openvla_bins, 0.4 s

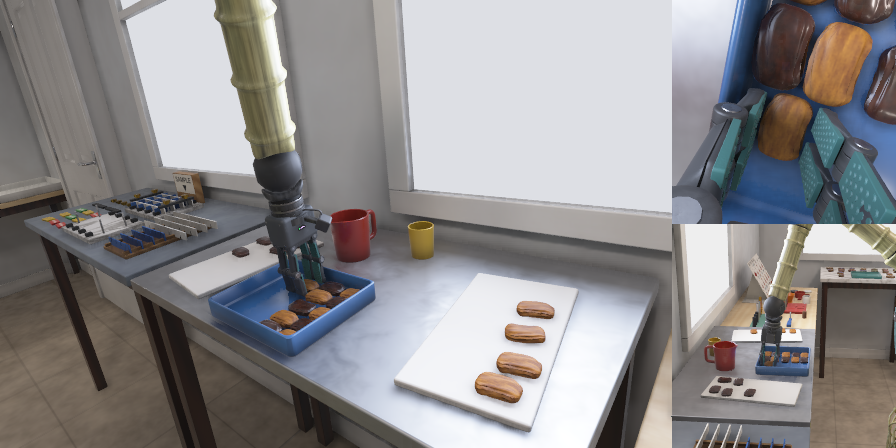R -62 109 842, 18 91 39, -66 40 -63, 39. Base. Camera 391, -12 -94 -32

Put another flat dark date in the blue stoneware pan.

120 95 122 128 129 129 90 128 128 128
